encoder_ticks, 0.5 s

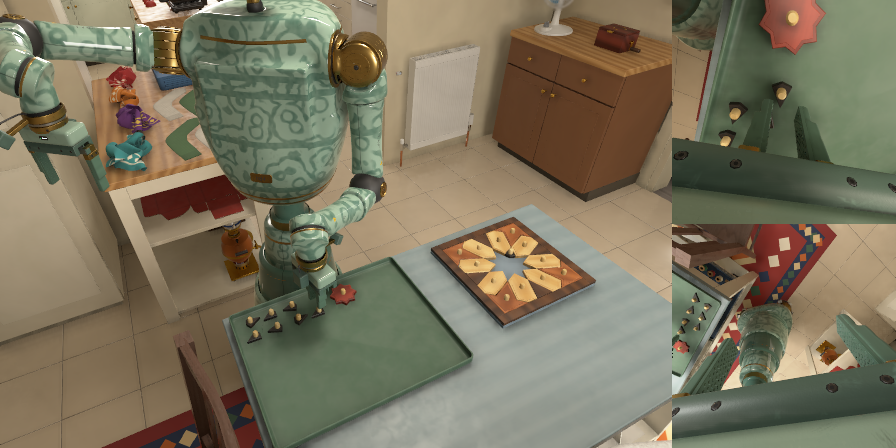R joints 117 50 -106 106 -109 108 -161, 424 -249 1201, 1 0 -100, 0 -100 0, 110. L joints 6 5 -13 107 61 -141 31, 340 199 867, -1 0 -100, 61 79 0, 26. Torso joints 437. Base. Camera 998 463 1670, -74 -23 -63, -26 96 -5
3382,2615,839,3248,808,3275,213,110,2112,2110,1905,3261,2739,449,2400,26,437,0,0,2048

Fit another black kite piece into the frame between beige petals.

3382,2616,840,3249,809,3275,214,110,2177,2086,1840,3153,2678,538,2388,26,437,0,0,2048
